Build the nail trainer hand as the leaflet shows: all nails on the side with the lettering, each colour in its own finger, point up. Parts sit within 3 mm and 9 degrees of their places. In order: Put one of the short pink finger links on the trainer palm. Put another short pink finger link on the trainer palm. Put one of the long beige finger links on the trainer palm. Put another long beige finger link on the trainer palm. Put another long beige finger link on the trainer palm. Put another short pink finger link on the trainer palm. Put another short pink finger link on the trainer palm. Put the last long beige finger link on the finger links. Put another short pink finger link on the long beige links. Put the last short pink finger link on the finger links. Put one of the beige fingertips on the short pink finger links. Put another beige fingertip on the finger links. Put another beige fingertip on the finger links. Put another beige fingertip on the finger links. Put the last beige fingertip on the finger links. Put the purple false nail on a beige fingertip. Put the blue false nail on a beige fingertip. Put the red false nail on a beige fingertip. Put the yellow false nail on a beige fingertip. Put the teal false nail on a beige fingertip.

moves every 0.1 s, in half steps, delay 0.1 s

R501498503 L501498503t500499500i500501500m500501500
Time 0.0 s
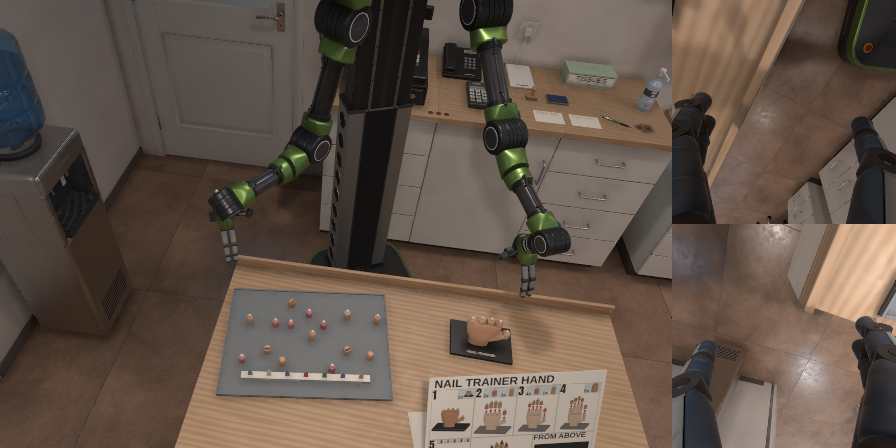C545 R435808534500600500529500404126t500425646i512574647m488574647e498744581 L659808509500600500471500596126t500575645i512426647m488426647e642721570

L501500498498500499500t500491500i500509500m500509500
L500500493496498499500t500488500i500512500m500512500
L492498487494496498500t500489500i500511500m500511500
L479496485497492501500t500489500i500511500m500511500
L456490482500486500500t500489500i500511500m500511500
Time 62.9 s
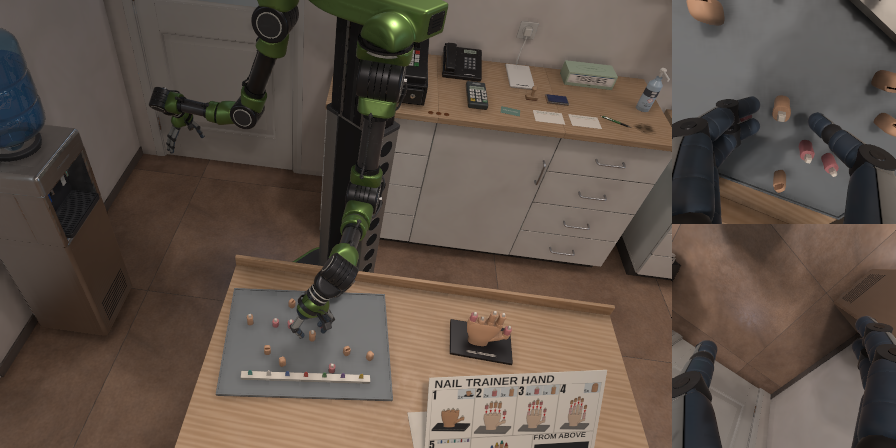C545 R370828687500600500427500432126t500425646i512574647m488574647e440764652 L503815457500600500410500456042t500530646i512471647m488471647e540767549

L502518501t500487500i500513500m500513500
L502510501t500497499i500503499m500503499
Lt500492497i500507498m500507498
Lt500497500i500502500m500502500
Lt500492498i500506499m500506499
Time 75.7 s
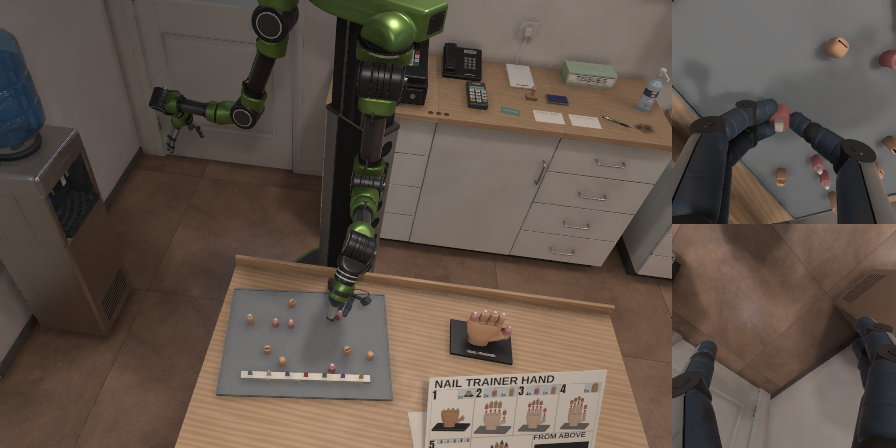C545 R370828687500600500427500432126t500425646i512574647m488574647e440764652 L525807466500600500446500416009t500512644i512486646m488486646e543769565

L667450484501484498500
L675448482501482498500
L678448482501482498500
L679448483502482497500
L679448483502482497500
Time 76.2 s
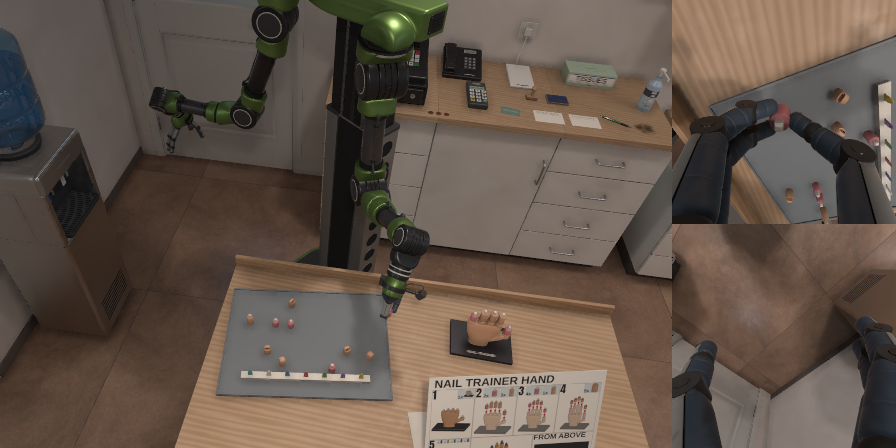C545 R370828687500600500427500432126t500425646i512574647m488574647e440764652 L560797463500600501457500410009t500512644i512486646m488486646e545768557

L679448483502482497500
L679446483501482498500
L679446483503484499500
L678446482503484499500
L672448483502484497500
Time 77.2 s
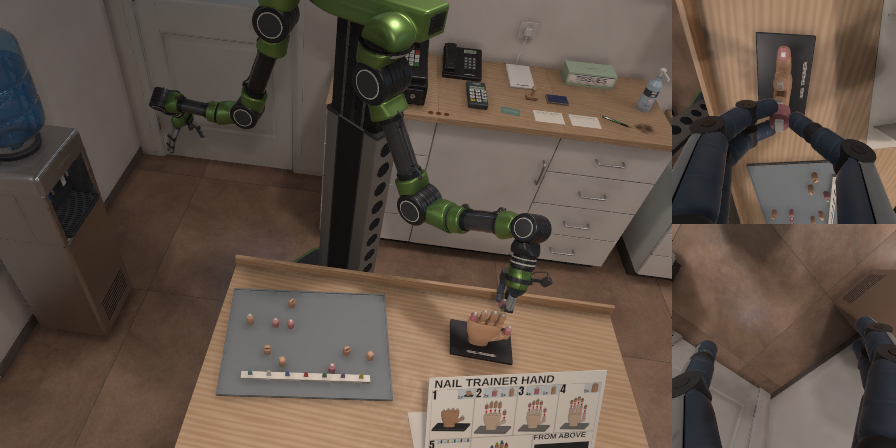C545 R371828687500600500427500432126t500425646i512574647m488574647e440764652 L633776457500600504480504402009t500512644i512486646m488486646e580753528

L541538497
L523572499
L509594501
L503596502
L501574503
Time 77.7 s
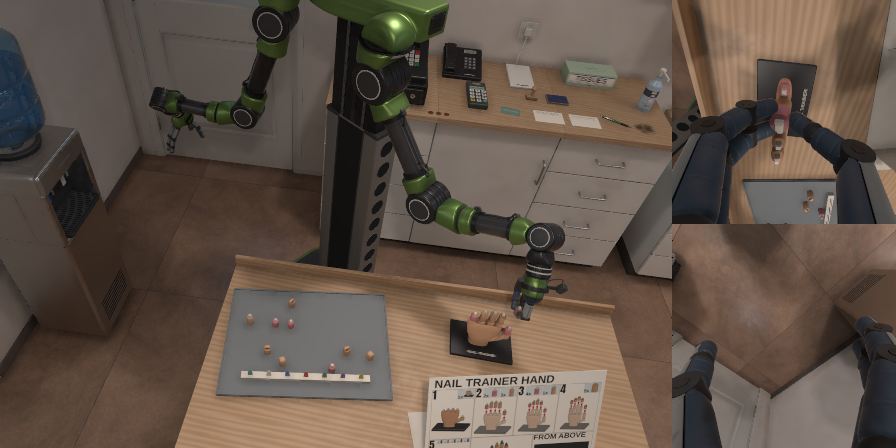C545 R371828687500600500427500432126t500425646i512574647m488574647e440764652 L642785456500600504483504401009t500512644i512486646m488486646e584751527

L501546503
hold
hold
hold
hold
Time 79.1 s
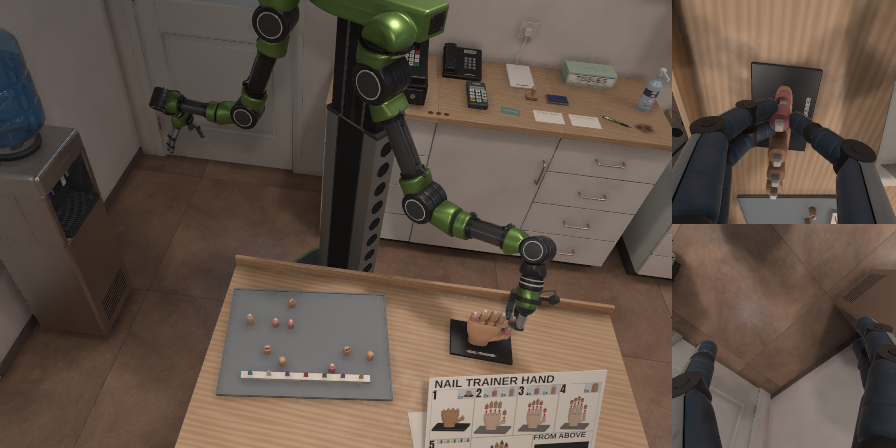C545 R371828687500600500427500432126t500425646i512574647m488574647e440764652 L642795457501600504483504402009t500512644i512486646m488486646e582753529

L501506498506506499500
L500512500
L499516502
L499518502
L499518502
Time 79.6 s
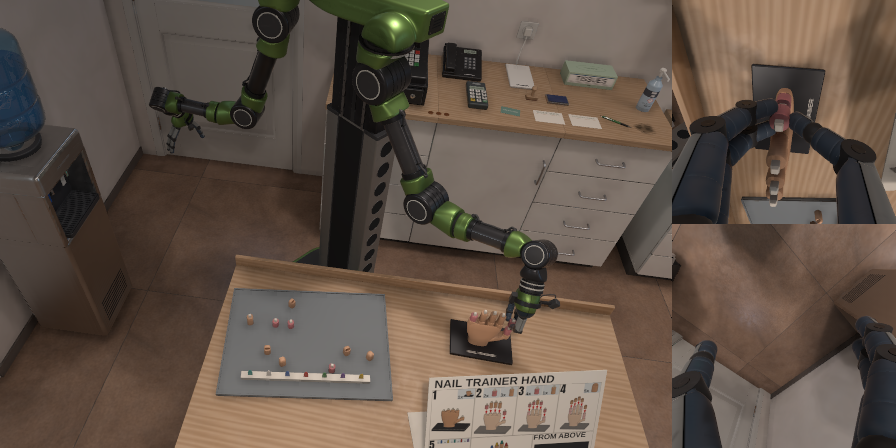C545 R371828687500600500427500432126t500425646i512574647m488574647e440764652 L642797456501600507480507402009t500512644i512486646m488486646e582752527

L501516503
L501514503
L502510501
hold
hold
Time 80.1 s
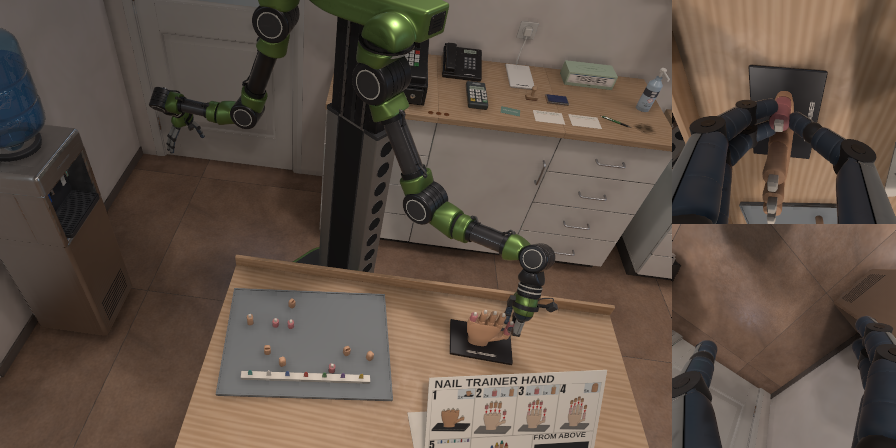C545 R371828687500600500427500432126t500425646i512574647m488574647e440764652 L642801456501600507480507402008t500512644i512486646m488486646e582752528

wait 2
L502502501t500494498i500507498m500507498
L501498503t500501500i500501500m500501500
L501496503t500501500i500499500m500499500
L502490501t500502500i500497500m500497500
L502462501t500503500i500496500m500496500
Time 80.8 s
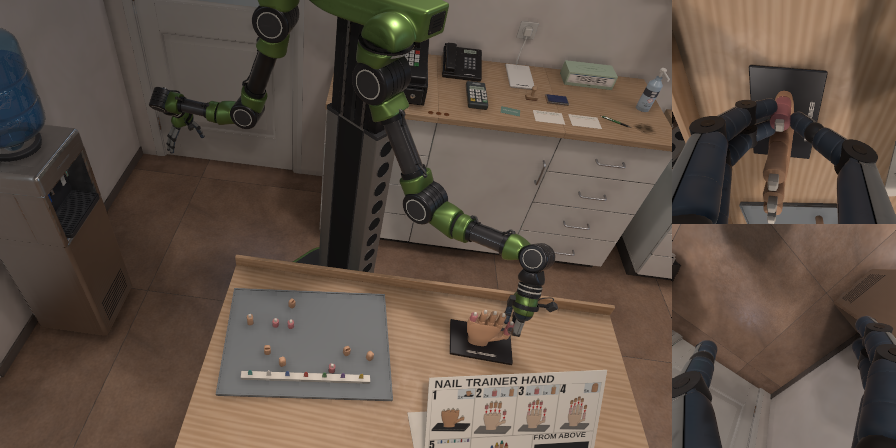C545 R371828687500600500427500432126t500425646i512574647m488574647e440764652 L642800456501600507480507402012t500514644i512485646m488485646e582752528

L500428500t500509500i500491500m500491500
L499398502500502500500t500518501i500484500m500483500
L494388501t500524501i500477500m500477500
L483400500502504501500t500521501i500481500m500481500
L468424497500508500500i500488500
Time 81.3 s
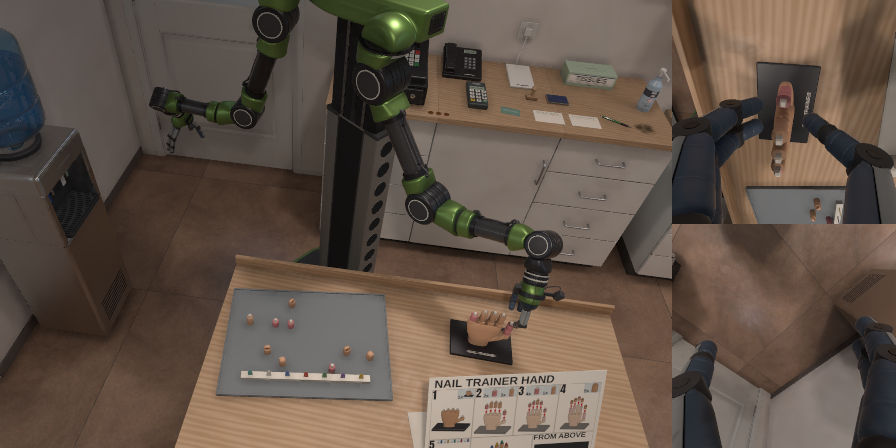C545 R371828687500600500427500432126t500425646i512574647m488574647e440764652 L642785456502600507479507402045t500531645i512469646m488469646e584751526

L444456493500514500500
L419480488499520502500
L390494483499528502500
L367498478499534502500
L348502477499538502500
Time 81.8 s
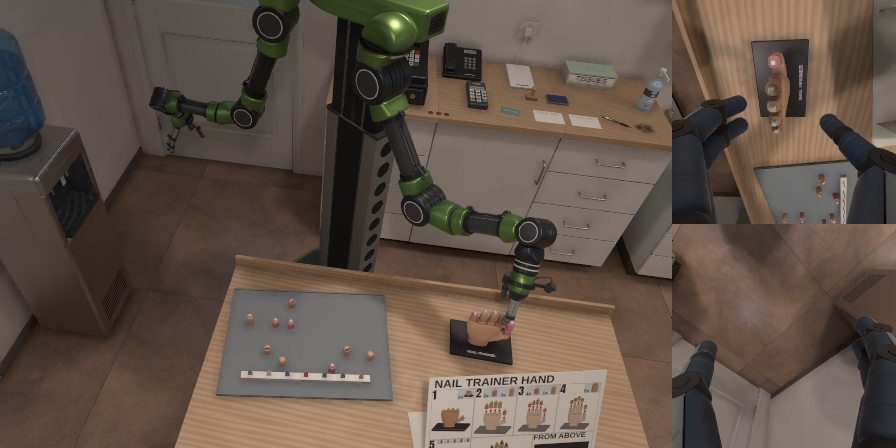C545 R371828687500600500427500432126t500425646i512574647m488574647e440764652 L629775453502600506468506405069t500544645i512457646m488458646e579752525

L336506474498540503500
L330518472498542503500
L328530474498544503500
L328546474498544503500
L330558475498542503500
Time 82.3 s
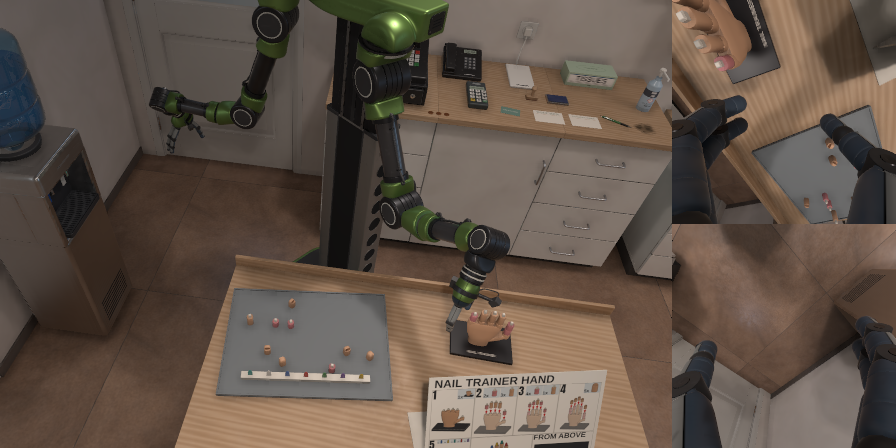C545 R371828687500600500427500432126t500425646i512574647m488574647e440764652 L593778447503600504441505419069t500544645i512457646m488458646e564759527

L331566473498542503500
L331570473498542503500
L332572472497542505500
L334574473497542505500
L340574475499540504500
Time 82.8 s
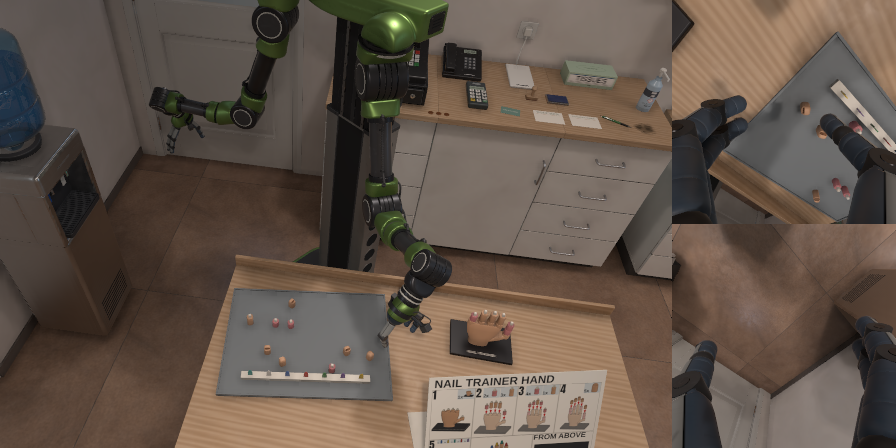C545 R371828687500600500427500432126t500425646i512574647m488574647e440764652 L556792440503600502418503442069t500544645i512457646m488458646e551762529

L351574477498538503500
L371570479498532503500
L393566482498528503500
L424552487498520503500
L448538491498514503500
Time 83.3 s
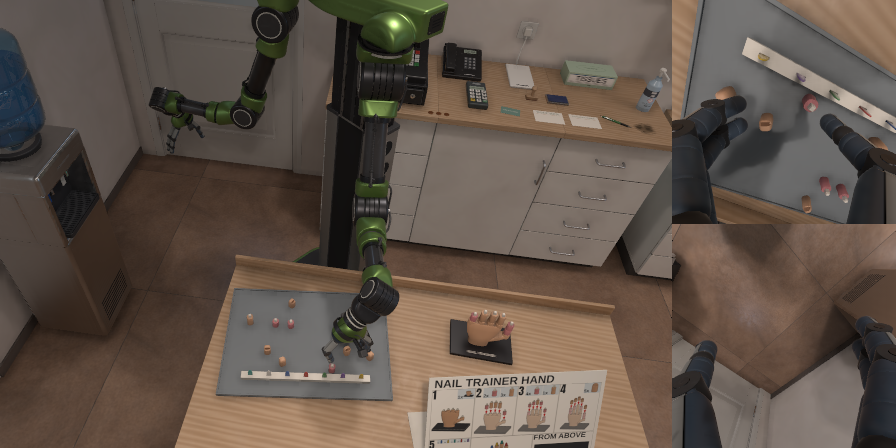C545 R370828687500600500427500432126t500425646i512574647m488574647e440764652 L525808434502600501406502466069t500544645i512457646m488458646e542761526

L473522496
L487510498
hold
hold
hold
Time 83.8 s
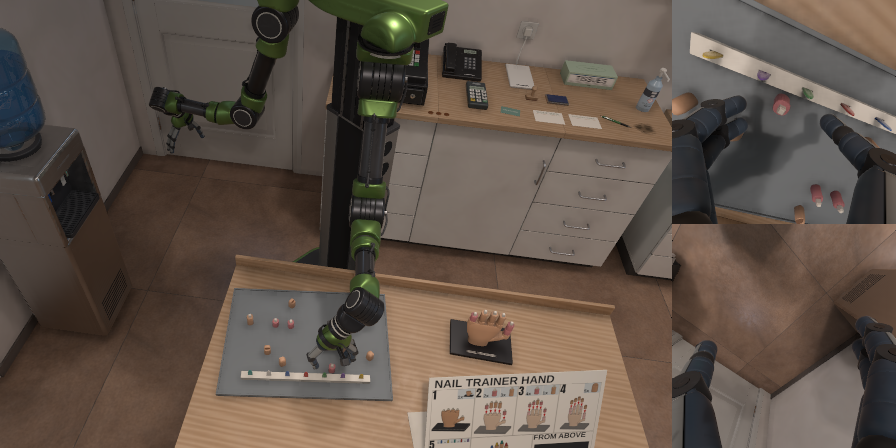C545 R371828687500600500427500432126t500425646i512574647m488574647e440764652 L517814433500600500404500472069t500544645i512457646m488458646e540760524

hold
hold
L504500501
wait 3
L502506501500502500500t500496500i500504500m500504500
L502514501t500488500i500512500m500512500
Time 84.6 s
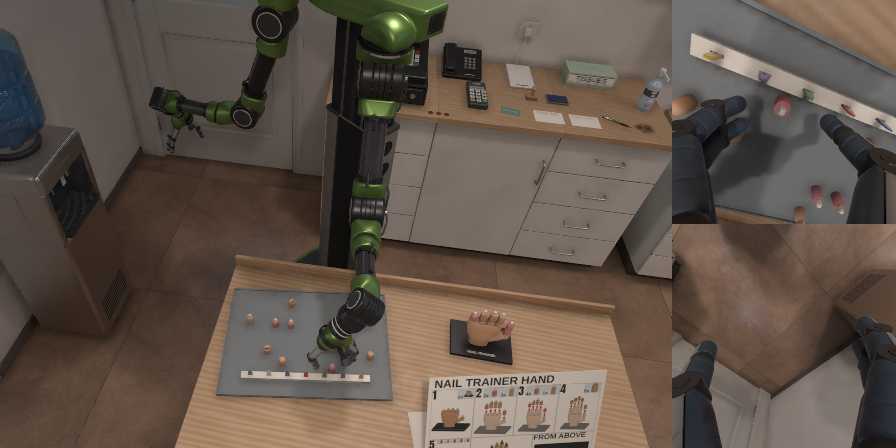C545 R371828687500600500427500432126t500425646i512574647m488574647e440764652 L518814433500600500404500472069t500544645i512457646m488458646e540760524

L502522501502502501500t500488500i500512500m500512500
L502526501t500488500i500512500m500512500
L502526501t500488500i500512500m500512500
L501524503t500488500i500512500m500512500
L501516503t500488500i500512500m500512500
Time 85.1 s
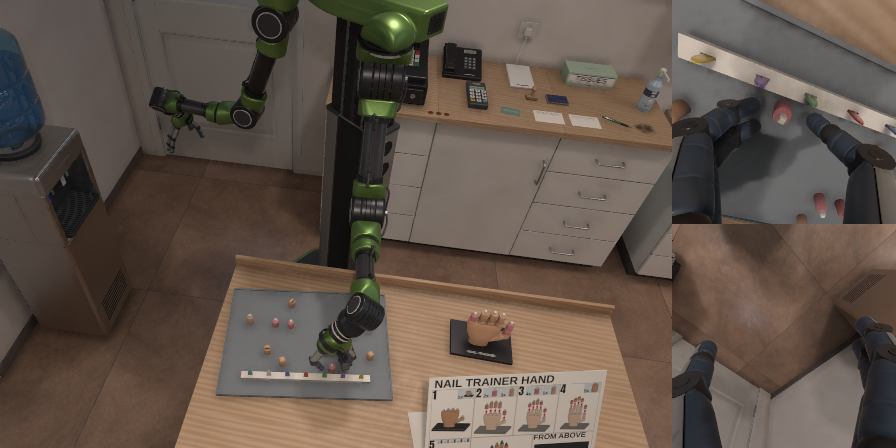C545 R371828687500600500427500432126t500425646i512574647m488574647e440764652 L518818433500600501404500473039t500528646i512472647m488473646e541760523

L502510501i500511500m500511500
L502504501t500495498i500504499m500503499
Lt500497500i500502500m500502500
Lt500496499i500503499m500503499
Lt500491497i500507498m500508498
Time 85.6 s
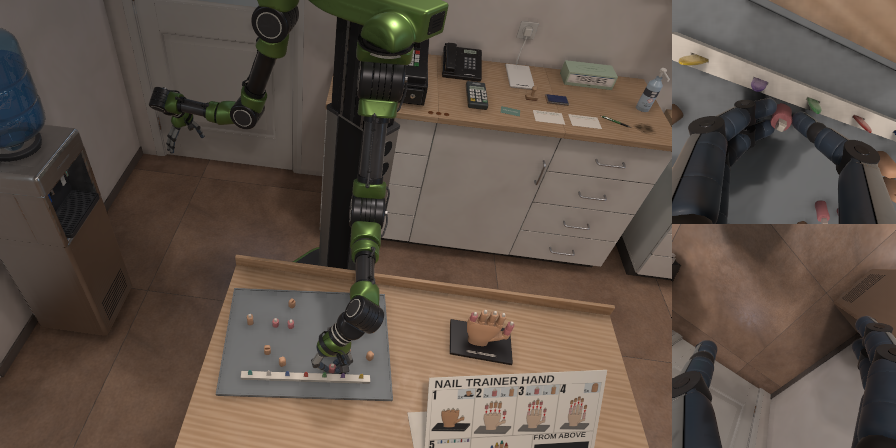C545 R371828687500600500427500432126t500425646i512574647m488574647e440764652 L518821433500600501404500473015t500516645i512484646m488484646e541760523

Lt500493497i500506498m500507498
Lt500491496i500508497m500507497
Lt500490496i500509497m500507497
L502496501
L502478501
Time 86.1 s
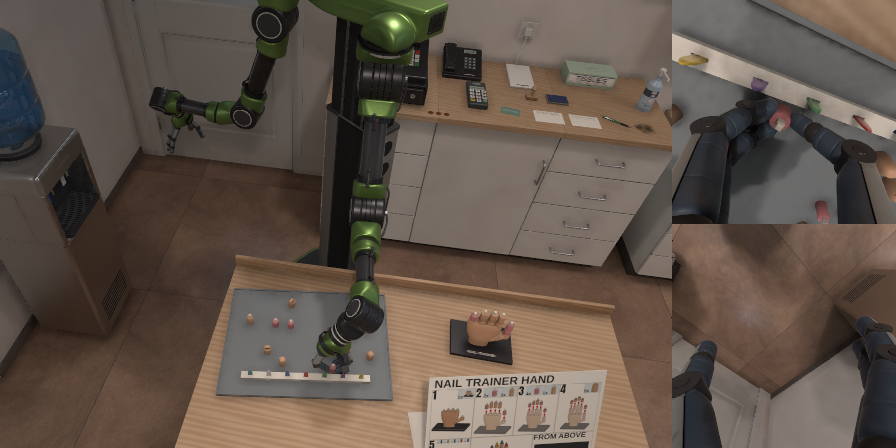C545 R371828687500600500427500432126t500425646i512574647m488574647e440764652 L518821433500600501404500473010t500513644i512486646m488487646e541760523

L502458501i500510496
L503436502t500490496m500508497
L508424503500498500500
L523426506500490500500
L541438511500482500500t500489495i500511496
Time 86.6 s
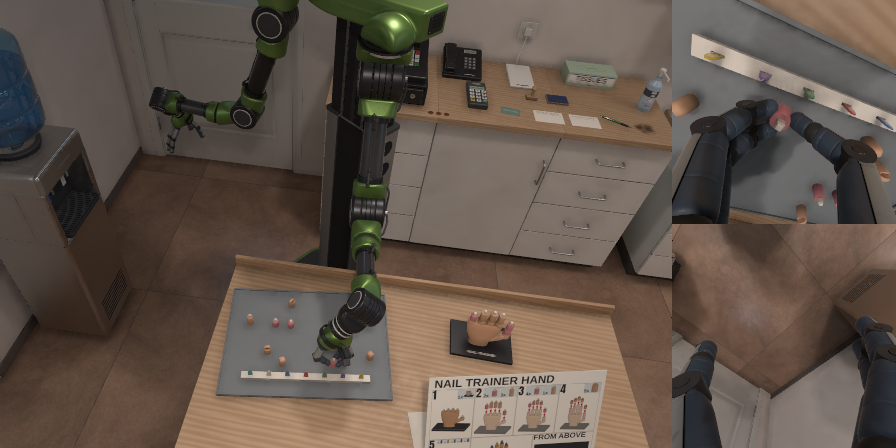C545 R371828687500600500427500432126t500425646i512574647m488574647e440764652 L518812433500600500404500473009t500513644i512486646m488487646e541760524

L573456521500468500500t500488495m500509497
L606466530501454498500t500487494i500512495m500510496
L636470538501438498500t500486494i500513495
L657470543501428498500
L670468547501424498500m500511496
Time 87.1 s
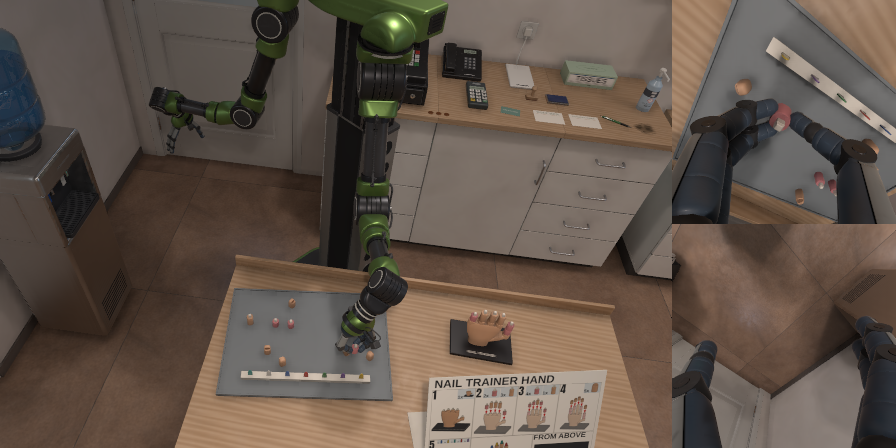C545 R370828687500600500427500432126t500425646i512574647m488574647e440764652 L535801438500600500414500449009t500513644i512486646m488487646e545763531

L674468547502422497500
L676466548502420497500
L676468548502420497500
L677466547502420497500
L677468547504420498500
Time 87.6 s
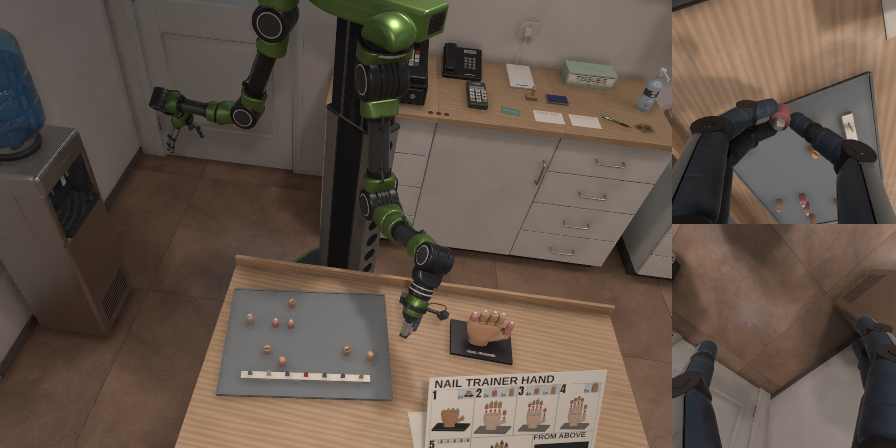C545 R371828687500600500427500432126t500425646i512574647m488574647e440764652 L572794448500600502457501410009t500513644i512486646m488488646e552765540

L671468545504424498500
L660470543501428498500
L635474537501440498500
L606480530501452498500
L572486518502468497500
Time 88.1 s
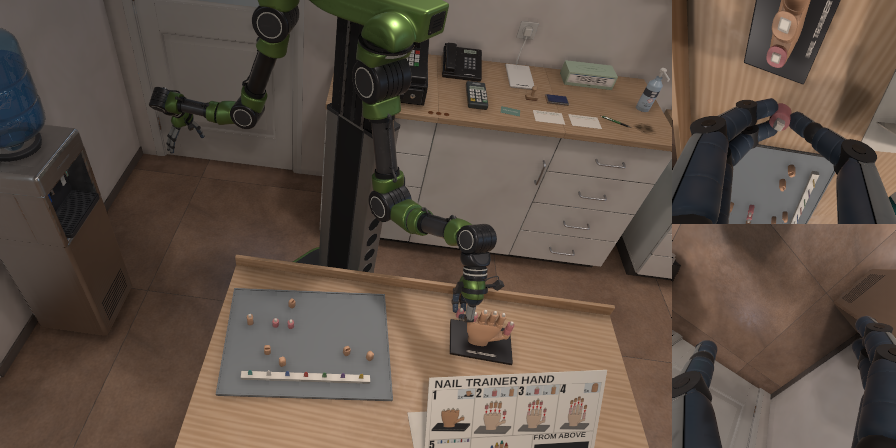C545 R371828687500600500427500432126t500425646i512574647m488574647e440764652 L607788458499600503512503401009t500513644i512486646m488488646e560764540

L544492511501480498500
L521496505
hold
L503498502501500498500
hold
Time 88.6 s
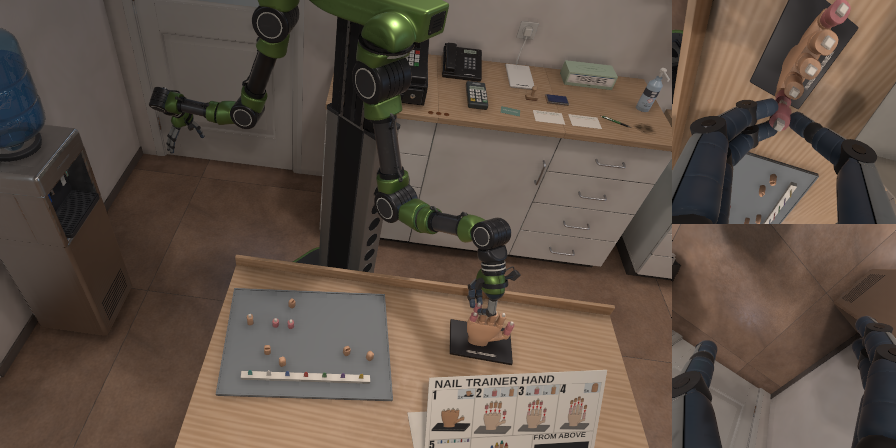C545 R371828687500600500427500432126t500425646i512574647m488574647e440764652 L617786461498600503527504404009t500513644i512486646m488488646e563763538

Lt500487494i500514494
hold
hold
hold
L500500500502498501500
L500504500504498501500
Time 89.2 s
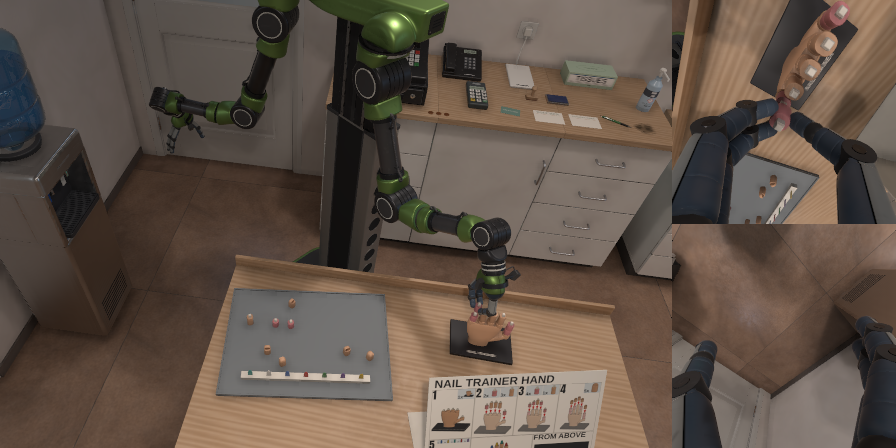C545 R371828687500600500427500432126t500425646i512574647m488574647e440764652 L617786461499600504527504404009t500513644i512486646m488488646e563763538

L500508500506498502500
L500512500
L502516501
L502518501
L502518501
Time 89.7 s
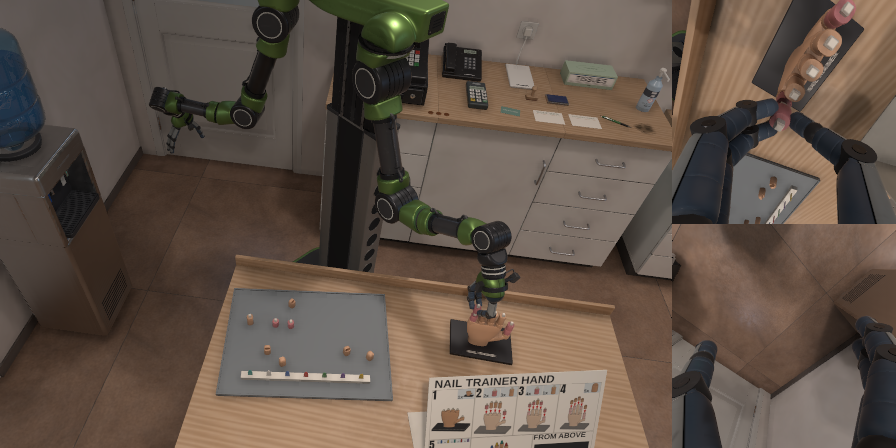C545 R371828687500600500427500432126t500425646i512574647m488574647e440764652 L617788461498600507528507404009t500513644i512486646m488488646e564762537

L502518501
L502516501
hold
L501504503
hold
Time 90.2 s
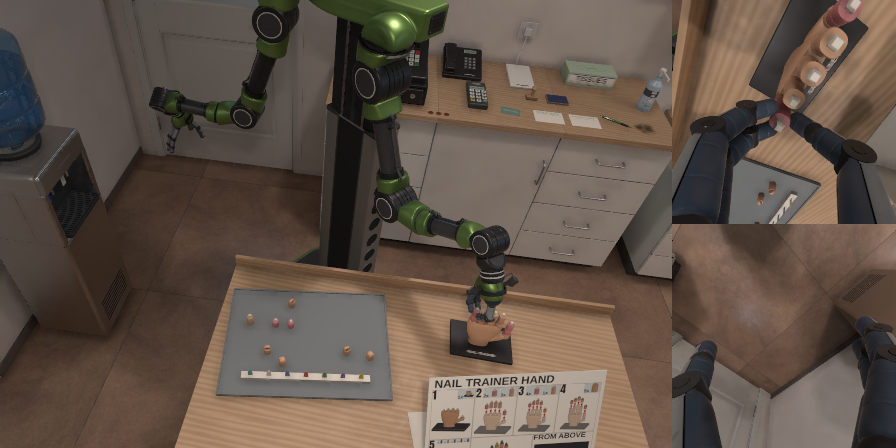C545 R371828687500600500427500432126t500425646i512574647m488574647e440764652 L617791461498600507528507404009t500513644i512486646m488488646e563763538

hold
L502500501t500493497i500507497m500505498
L502498501t500499500i500500501m500500501
Lt500501500i500498500m500498500
L502494501t500502500i500497500m500497500
L501484503t500504499i500497499m500496499
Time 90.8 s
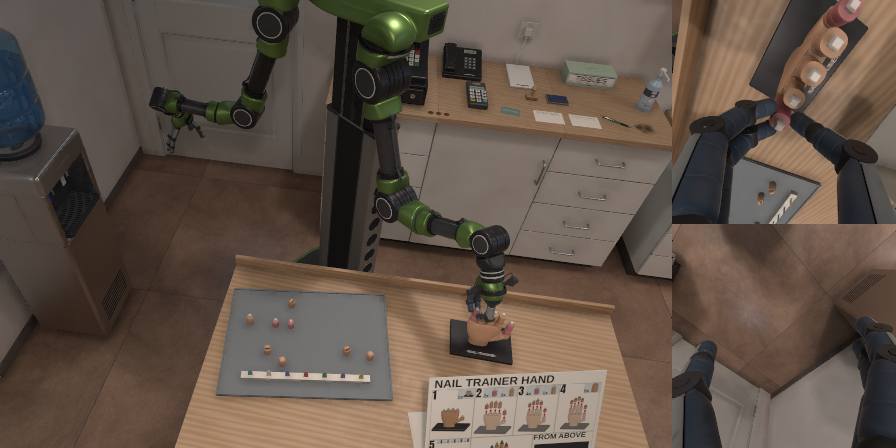C545 R371828687500600500427500432126t500425646i512574647m488574647e440764652 L617791461498600507528507404011t500514644i512485646m488486646e563763538

L501474503t500509500i500492500m500491500
L499468502t500518501i500484500m500483500
L493470503500502500500t500524502i500477501m500476501
L481480504500506500500t500520501i500481500m500480500
L466494503500510500500i500488500m500487500
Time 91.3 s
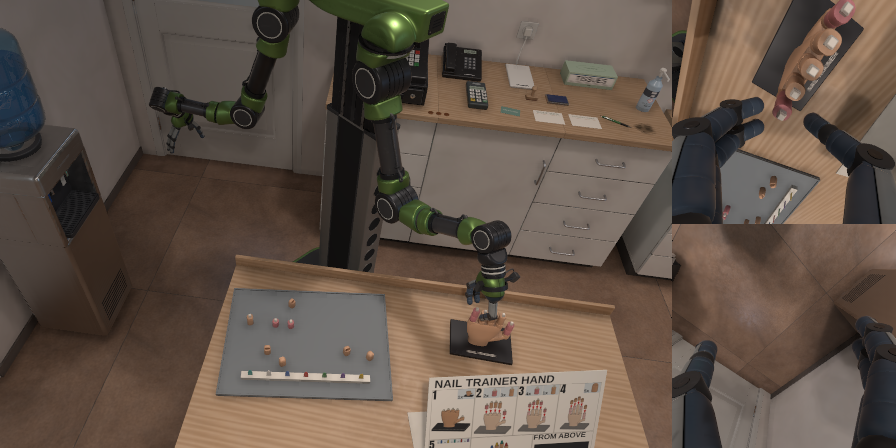C545 R371828687500600500427500432126t500425646i512574647m488574647e440764652 L616787461498600507528507404045t500532645i512469646m488470646e564762537

L443506505500516500500
L422512507500524500500t500502500
L394516509499532502500
L373520512499538502500
L353524512497544501500
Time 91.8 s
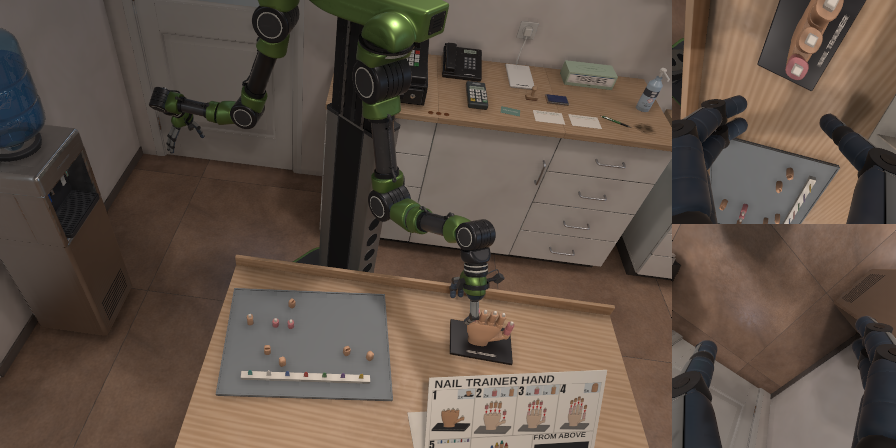C545 R371828687500600500427500432126t500425646i512574647m488574647e440764652 L603787461500600507514507401069t500543645i512458646m488457646e558765541

L339526515497548501500
L329528515497552501500
L323528516498554503500
L322530515498554503500
L320530514498554503500
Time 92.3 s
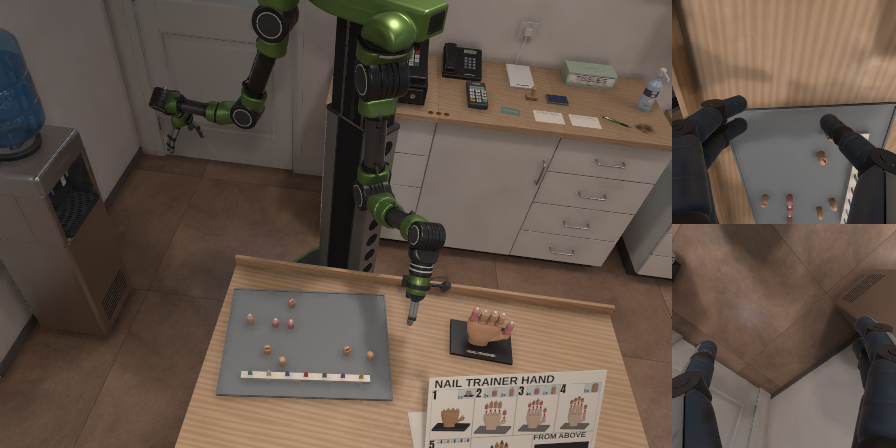C545 R370828687500600500427500432126t500425646i512574647m488574647e440764652 L567793463503600505478505403069t500544645i512458646m488457646e546768554

L320530514498554503500
L320530514499554504500
L320530514499554504500
L320530514499554504500
L320528514499556504500
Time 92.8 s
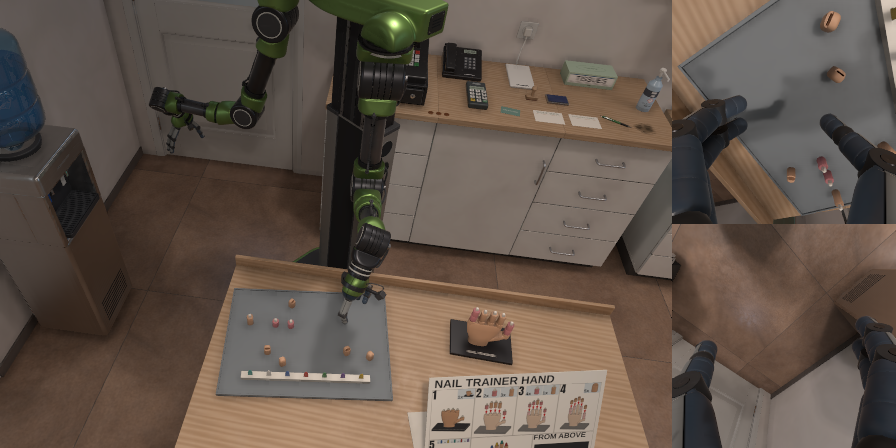C545 R370828687500600500427500432126t500425646i512574647m488574647e440764652 L528800466503600503441504419069t500544645i512458646m488457646e543769561

L320528514498554506500
L324528512498554506500
L327528511498552506500
L339526511499548504500
L354524511499544504500
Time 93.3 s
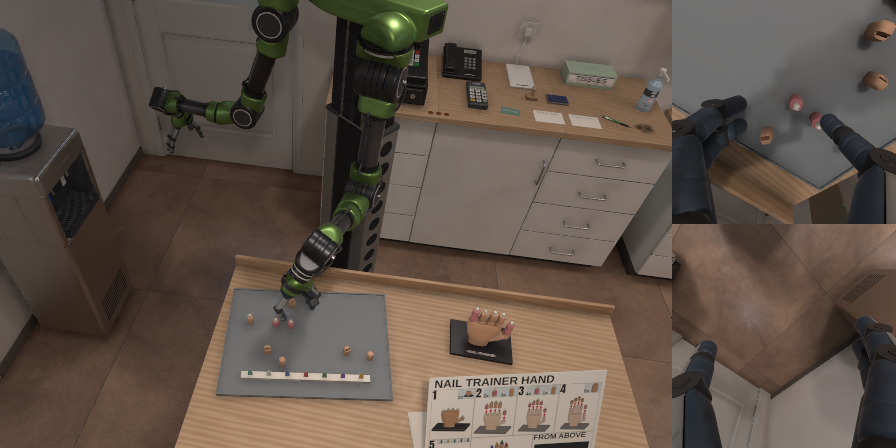C545 R370828687500600500427500432126t500425646i512574647m488574647e440764652 L489806468502600501414502450069t500544645i512458646m488457646e538768553

L375518508499538504500
L398514507499530504500
L424510504501522503500
L447508502501516503500
L470504501501510503500
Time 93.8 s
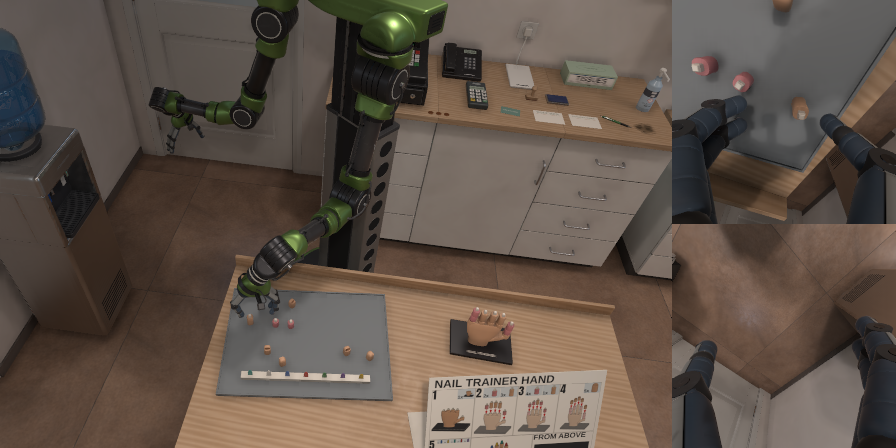C545 R370828687500600500427500432126t500425646i512574647m488574647e440764652 L462810470501600500403501475069t500544645i512458646m488457646e529765544

L484502501501506503500
hold
hold
hold
L503506499t500496500i500504500m500505500
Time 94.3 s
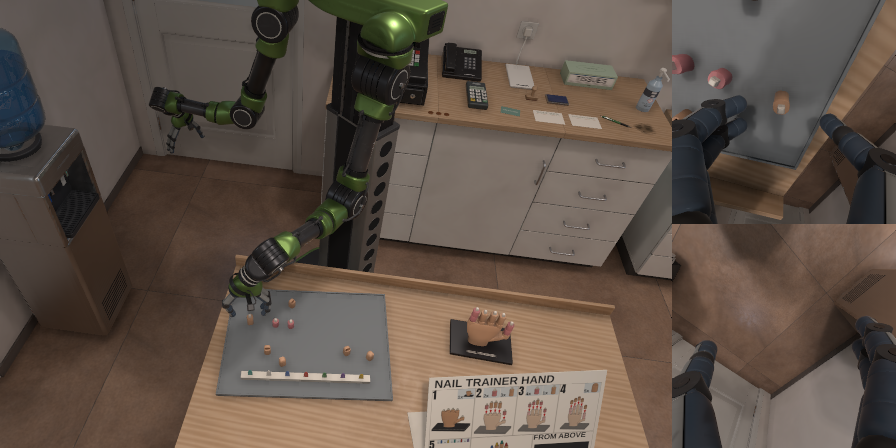C545 R370828687500600500427500432126t500425646i512574647m488574647e440764652 L457811470500600500402500480069t500544645i512458646m488457646e527765542

L504514498t500488500i500512500m500512500
L504522498500498500500t500488500i500512500m500512500
L504528498t500488500i500512500m500512500
L504528501t500488500i500512500m500512500
L504526501t500488500i500512500m500512500
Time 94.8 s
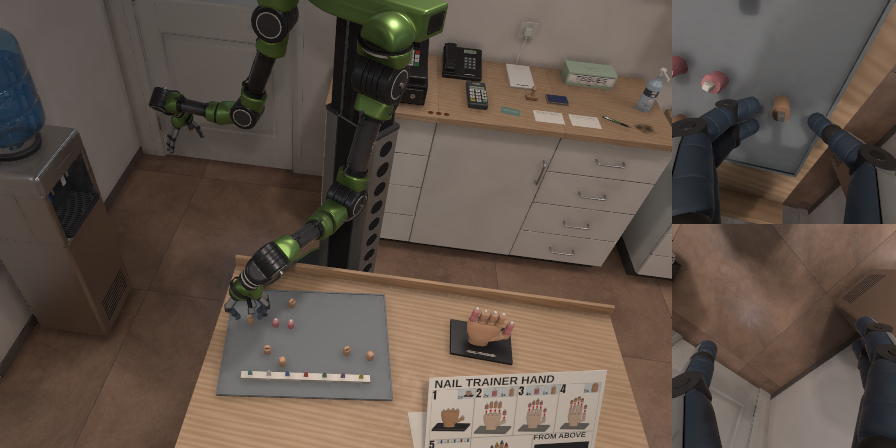C545 R370828687500600500427500432126t500425646i512574647m488574647e440764652 L458815470500600500402500479042t500530646i512471646m488471646e527765542

L502518501t500488500i500512500m500511500
L502510501t500490500i500511500m500511500
Lt500495498i500503499m500503499
Lt500497500i500502500m500502500
Lt500497499i500502499m500502499
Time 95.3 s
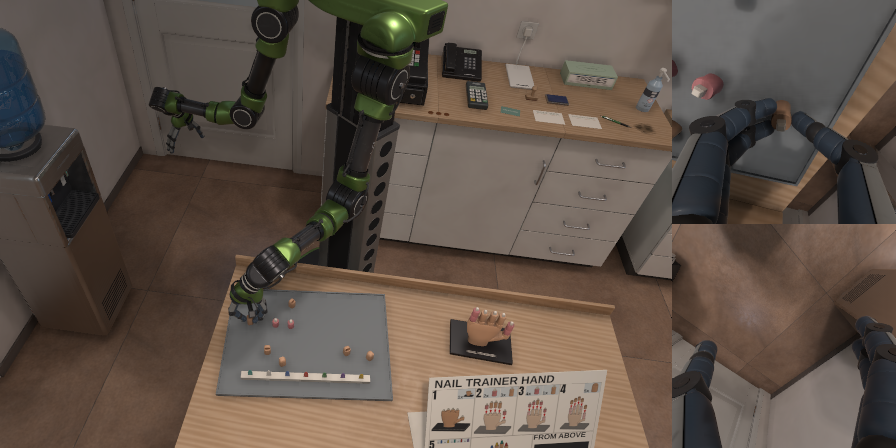C545 R370828687500600500427500432126t500425646i512574647m488574647e440764652 L458819470500600500402500479014t500515645i512484646m488484646e527765542

Lt500490497i500508498m500508498
Lt500485493i500513495m500513495
Lt500484492i500513495m500513495
Lt500485493m500513495
L503498499t500486494i500512495
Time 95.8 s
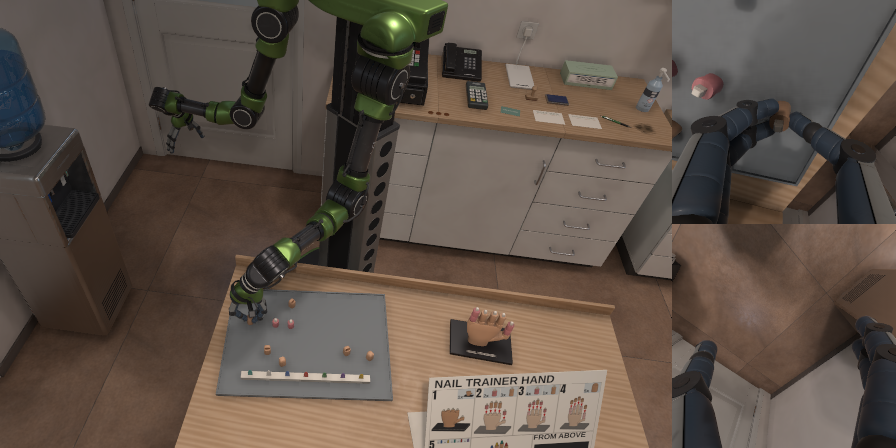C545 R370828687500600500427500432126t500425646i512574647m488574647e440764652 L458819470500600500402500479008t500512644i512487646m488486646e527765542

L503490499
L503482499
L503474499499498502500
L507470497
L515472493500496500500
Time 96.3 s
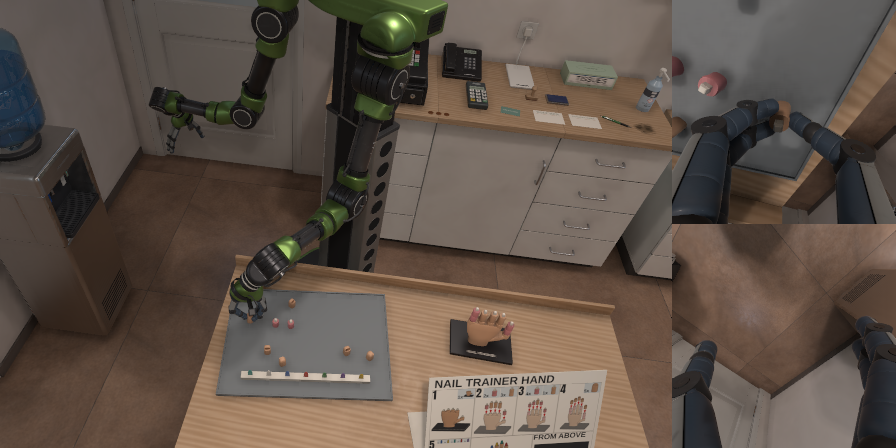C545 R370828687500600500427500432126t500425646i512574647m488574647e440764652 L458816470500600500402500478008t500512644i512487646m488486646e527765542

L525474488500496500500
L542472481500492500500
L562468477500488500500
L585460471501484498500
L606456469501480498500
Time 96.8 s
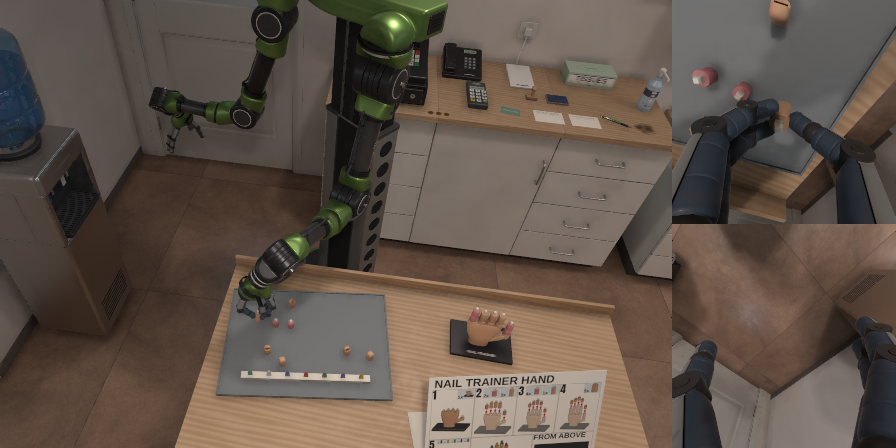C545 R370828687500600500427500432126t500425646i512574647m488574647e440764652 L466809466500600500404500473008t500512644i512487646m488486646e529765543

L628450467501474498500
L645448466499470497500
L660448465499468497500
L670448465499466497500
L678448465501466498500
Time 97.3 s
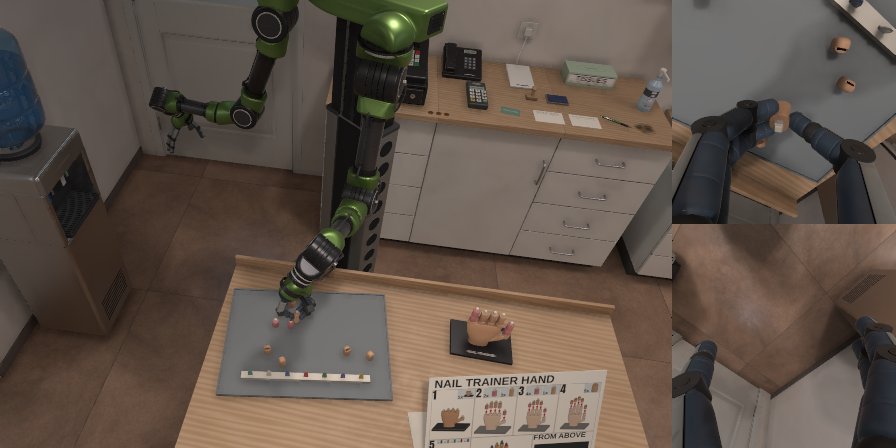C545 R370828687500600500427500432126t500425646i512574647m488574647e440764652 L495798459500600500411500454008t500512644i512487646m488486646e537767546

L680446469501464498500
L681446474501464498500
L681448477502464497500
L682450483502464497500
L683452485502464497500
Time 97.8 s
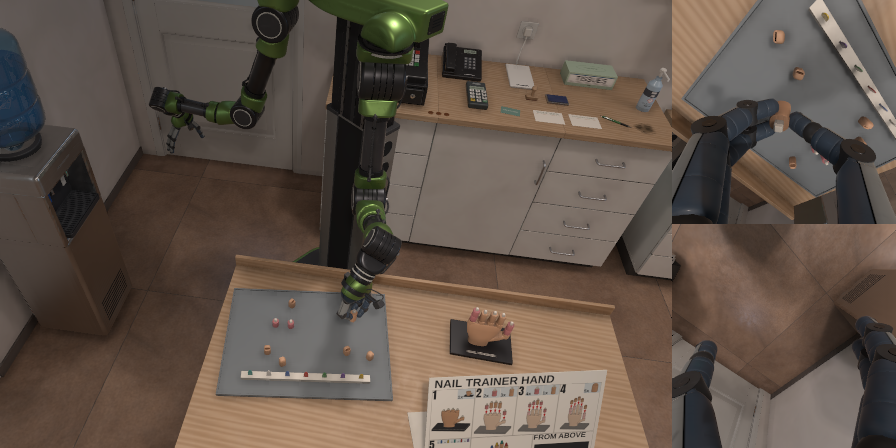C545 R370828687500600500427500432126t500425646i512574647m488574647e440764652 L534787454500600501427501432008t500512644i512487646m488486646e543767544

L683458488501464496500
L685466492501464496500
L685476496501464498500
L685484504501464498500
L682490507501464498500
